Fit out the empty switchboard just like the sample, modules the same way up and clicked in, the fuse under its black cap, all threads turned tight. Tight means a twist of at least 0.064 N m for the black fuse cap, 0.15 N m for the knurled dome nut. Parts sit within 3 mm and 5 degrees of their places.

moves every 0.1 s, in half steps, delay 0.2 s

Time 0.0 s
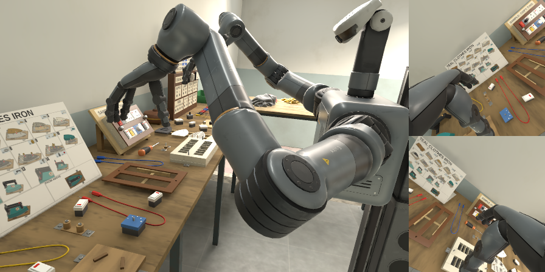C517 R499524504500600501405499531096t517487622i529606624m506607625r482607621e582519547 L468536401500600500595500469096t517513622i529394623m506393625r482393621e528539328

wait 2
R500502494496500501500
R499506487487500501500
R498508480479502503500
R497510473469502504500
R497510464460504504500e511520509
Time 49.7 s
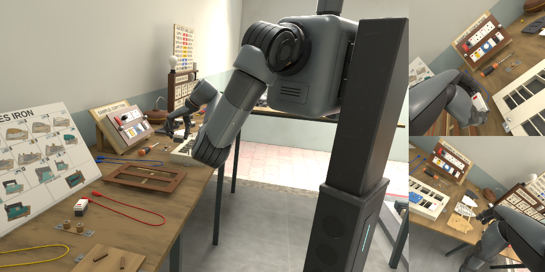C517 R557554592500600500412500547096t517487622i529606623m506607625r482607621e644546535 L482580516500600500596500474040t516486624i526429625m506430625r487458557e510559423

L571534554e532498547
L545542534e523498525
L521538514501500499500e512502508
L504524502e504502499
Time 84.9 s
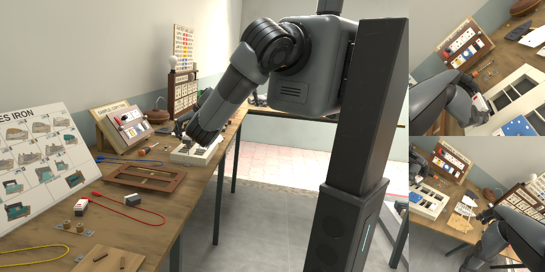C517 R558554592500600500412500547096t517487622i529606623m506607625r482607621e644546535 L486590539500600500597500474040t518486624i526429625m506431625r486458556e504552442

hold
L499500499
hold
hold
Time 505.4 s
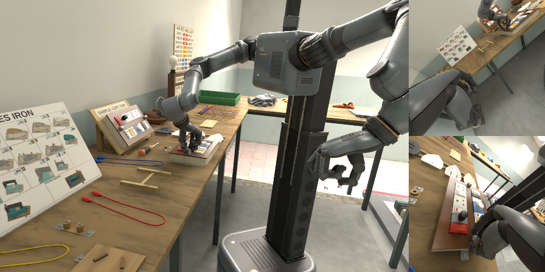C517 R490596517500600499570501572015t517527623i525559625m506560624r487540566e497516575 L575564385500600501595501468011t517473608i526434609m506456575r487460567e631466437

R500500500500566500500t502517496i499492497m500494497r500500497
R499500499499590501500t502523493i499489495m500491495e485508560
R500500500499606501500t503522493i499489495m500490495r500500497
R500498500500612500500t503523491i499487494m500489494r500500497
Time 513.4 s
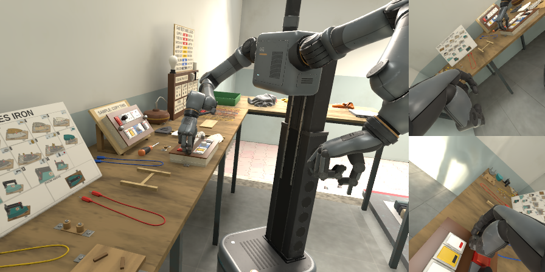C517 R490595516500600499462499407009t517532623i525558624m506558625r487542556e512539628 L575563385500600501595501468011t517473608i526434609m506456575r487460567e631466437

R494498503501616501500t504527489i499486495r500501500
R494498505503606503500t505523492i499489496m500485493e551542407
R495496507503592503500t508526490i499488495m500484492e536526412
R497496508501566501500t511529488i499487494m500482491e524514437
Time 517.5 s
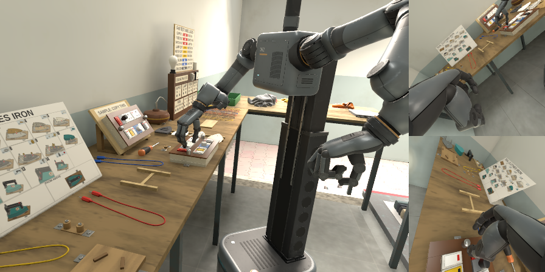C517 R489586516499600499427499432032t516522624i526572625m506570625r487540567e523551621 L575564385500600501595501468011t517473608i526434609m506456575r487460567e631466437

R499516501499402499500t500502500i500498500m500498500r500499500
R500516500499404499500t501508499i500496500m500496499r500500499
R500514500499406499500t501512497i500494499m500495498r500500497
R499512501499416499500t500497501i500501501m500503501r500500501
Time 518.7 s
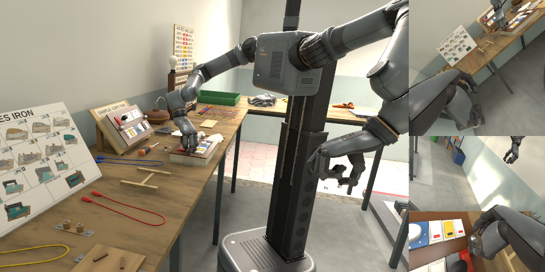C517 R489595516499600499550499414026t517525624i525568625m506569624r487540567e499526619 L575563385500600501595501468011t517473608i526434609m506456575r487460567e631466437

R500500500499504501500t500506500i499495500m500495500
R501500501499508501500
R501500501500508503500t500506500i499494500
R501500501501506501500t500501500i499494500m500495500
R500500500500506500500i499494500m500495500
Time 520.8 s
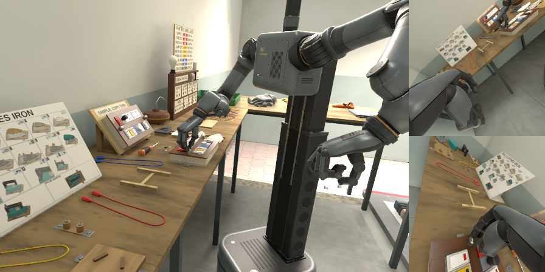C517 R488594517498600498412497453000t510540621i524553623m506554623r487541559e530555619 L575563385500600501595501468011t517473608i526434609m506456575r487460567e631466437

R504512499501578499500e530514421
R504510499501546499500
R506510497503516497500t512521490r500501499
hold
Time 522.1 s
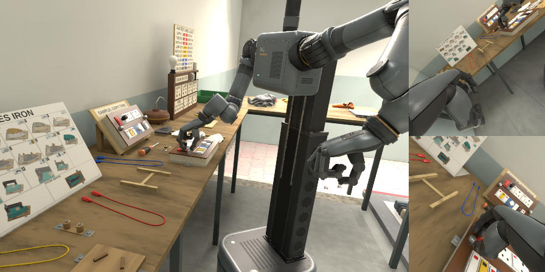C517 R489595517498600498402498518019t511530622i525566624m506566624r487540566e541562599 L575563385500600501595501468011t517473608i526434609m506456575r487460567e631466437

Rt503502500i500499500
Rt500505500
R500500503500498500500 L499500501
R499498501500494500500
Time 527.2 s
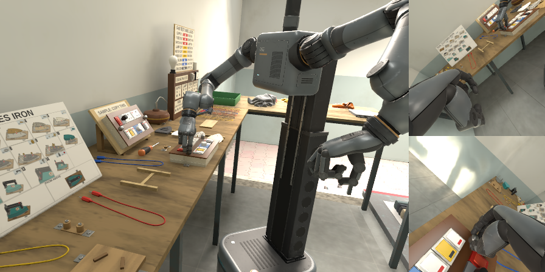C517 R489595516499600497486497401010t515531623i525559625m506557624r486543556e511537628 L575563385500600501595501468011t517473608i526434609m506456575r487460567e631466437

R497498500501528501500
R497498500501518501500
Rt512532486
hold
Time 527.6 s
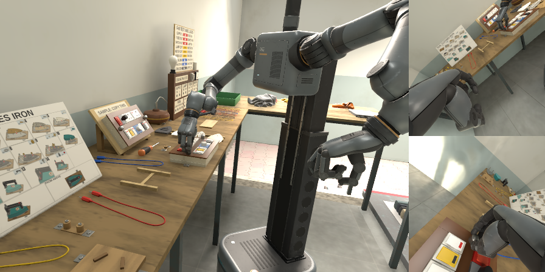C517 R489595516499600498468497405009t512532623i524558625m506557624r486543556e516543628 L575563385500600501595501468011t517473608i526434609m506456575r487460567e631466437

hold
R497498500500512500500
R497498500500526500500
R497498500500530500500
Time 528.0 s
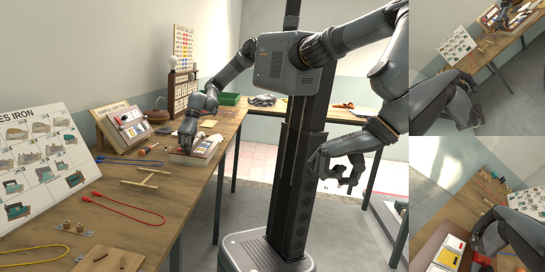C517 R489596516498600498465498406008t513532623i525558625m506557624r486543556e517543628 L575563385500600501595501468011t517473608i526434609m506456575r487460567e631466437

R497498500500528500500t514532486i498482492e519518491
R497496500500518500500
R497498500500508500500
hold
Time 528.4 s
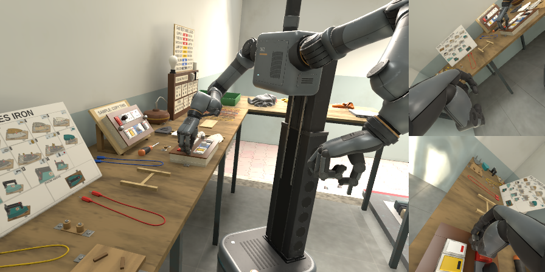C517 R489596516499600498448498415008t511533623i525558625m506557624r486543556e521548626 L575563385500600501595501468011t517473608i526434609m506456575r487460567e631466437

Rt516532486
Rt512525491i499486494m500491495
Rt504509498i500495499m500497499
R497496500t496500499i500501500m500501500
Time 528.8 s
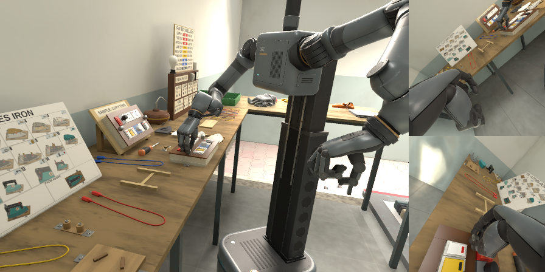C517 R489596516499600498445498416008t512532623i524558625m506557624r486543556e522548626 L575563385500600501595501468011t517473608i526434609m506456575r487460567e631466437

Rt495500499i500502500
Rt497500499i500502500m500502500
Rt499499500i500502500m500502500
Rt500496500i501506500m500506500r500499502
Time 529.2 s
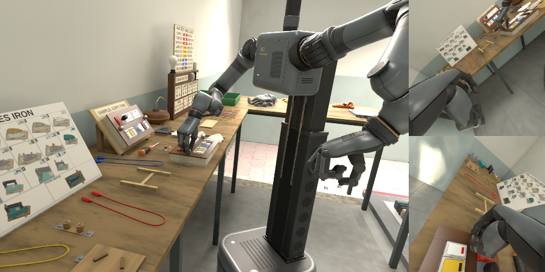C517 R489595516499600498445498417013t513529623i525560625m506558624r486543556e522548626 L575563385500600501595501468011t517473608i526434609m506456575r487460567e631466437

Rt503491500i501513499m500511500r500499505
Rt504486500i502516500m500516501r500499505
Rt504484500i502517500m500519501r500499505
Rt502487500i501513500m500516500r500499505
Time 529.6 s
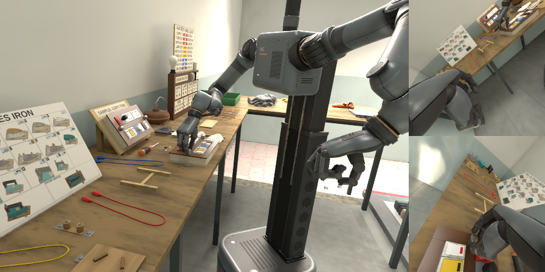C517 R489595516499600498445498417022t513525623i525566625m506564624r487542558e522548626 L575563385500600501595501468011t517473608i526434609m506456575r487460567e631466437

Rm500510500r500499505
Rr500499504
hold
hold
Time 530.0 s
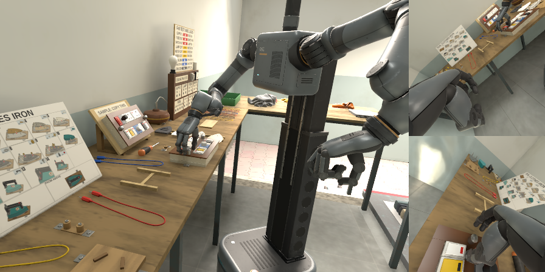C517 R489595516499600498445498417057t516510623i527584625m506584624r487541565e522548626 L575563385500600501595501468011t517473608i526434609m506456575r487460567e631466437

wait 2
R501498501
hold
R500498500
R500498500
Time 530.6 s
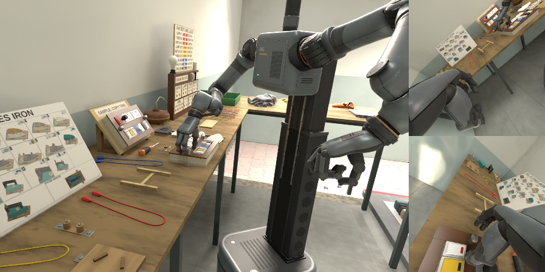C517 R489595516499600498445498417060t516508623i527585625m506585625r487540567e522548626 L575563385500600501595501468011t517473608i526434609m506456575r487460567e631466437

R500494500
R500486500
R500466500
R499446501
R495438510
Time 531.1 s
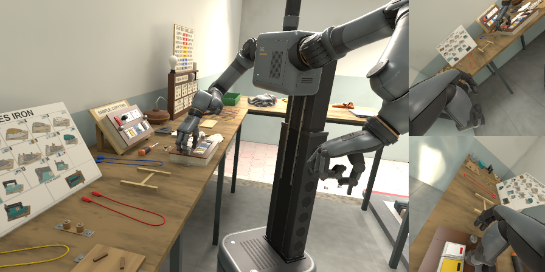C517 R489593516499600498445498417060t516508623i527585625m506585625r487540567e522548626 L575563385500600501595501468011t517473608i526434609m506456575r487460567e631466437

R491438522
R481448544500502500500
R473462568
R468472589501504499500
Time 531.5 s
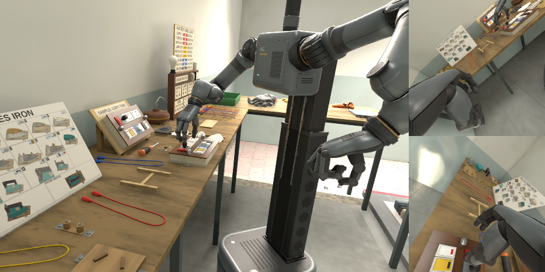C517 R488581519498600498445497417060t516508623i527585625m506585625r487540567e519544629 L575564385500600501595501468011t517473608i526434609m506456575r487460567e631466437

R470474603501504499500
R474474611500504500500e530430595
R478474615500504500500
R484474618500504500500
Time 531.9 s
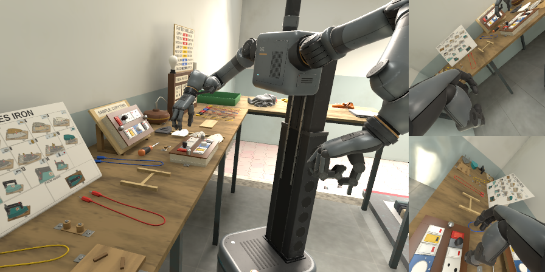C517 R481573537499600498443498418060t516508623i527585625m506585625r487540567e521535645 L575563385500600501595501468011t517473608i526434609m506456575r487460567e631466437

R489476618501504499500
R495478607501504499500
R499480596500504500500
R500486574
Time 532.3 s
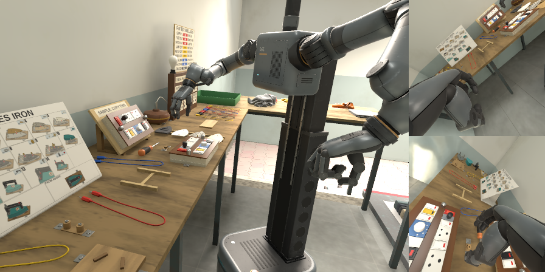C517 R478568563498600498440497420060t516508623i527585625m506585625r487540567e532514665 L575563385500600501595501468011t517473608i526434609m506456575r487460567e631466437

R502490550e530448515
R502494528503502500500e521480508 Le500500500
hold
hold
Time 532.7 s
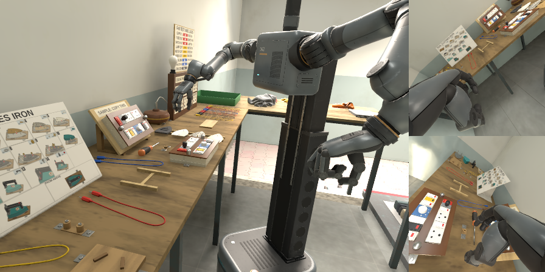C517 R478564580498600498440497420060t516508623i527585625m506585625r487540567e542493672 L575563385500600501595501468011t517473608i526434609m506456575r487460567e631466437

R499500501
hold
hold
hold
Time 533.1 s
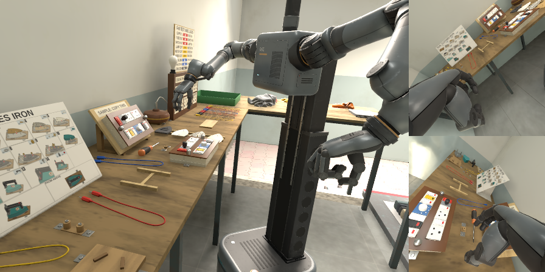C517 R478564581498600499439498421060t516508623i527585625m506585625r487540567e543493673 L575563385500600501595501468011t517473608i526434609m506456575r487460567e631466437

hold
hold
hold
hold
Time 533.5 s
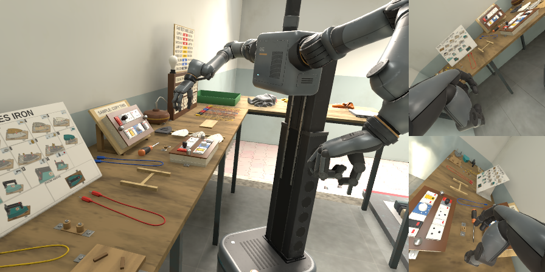C517 R478564581498600499439498421060t516508623i527585625m506585625r487540567e543493673 L575563385500600501595501468011t517473608i526434609m506456575r487460567e631466437

hold
hold
hold
hold
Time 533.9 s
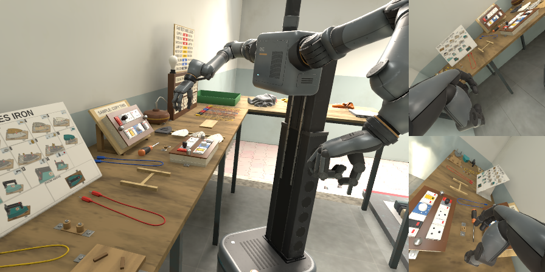C517 R478564581498600499439498421060t516508623i527585625m506585625r487540567e543493673 L575563385500600501595501468011t517473608i526434609m506456575r487460567e631466437

done
